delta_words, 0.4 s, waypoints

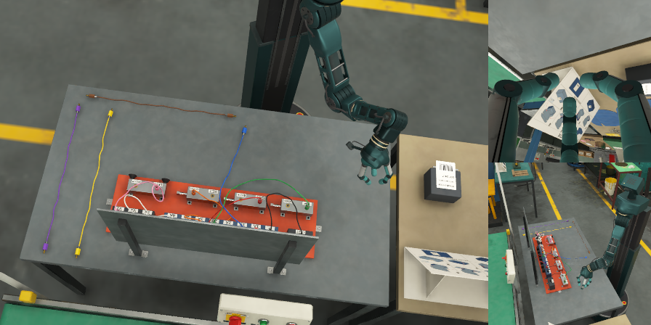R 554 1700 661, 22 91 -36, 89 -4 45, 30, tips 0 -24 153, 20 12 152, -20 12 153. Base. Camera 1927, 6 92 38, 100 -6 0

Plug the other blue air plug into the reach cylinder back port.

R left 2 up 2 away 4 tipaway 0 open 1t500500500i500500500m500500500 B498500500
